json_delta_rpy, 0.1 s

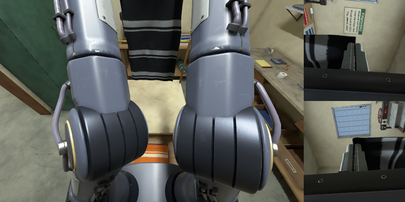R 581 -85 1632, 100 7 0, 0 0 -100, 2. L 581 108 1631, 100 -7 0, 0 0 100, 2. Base. Head 0 50. Camera 45 5 1600, 64 0 -76, 0 -100 0

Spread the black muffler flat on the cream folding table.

{"right": {"position": {"x": 2.0, "y": -1.7, "z": -0.8}, "grip": 0.00}, "left": {"position": {"x": 2.0, "y": -1.7, "z": -0.6}, "grip": 0.00}, "base": {"forward": 0.6, "left": -0.6, "turn_left": 0.0}}
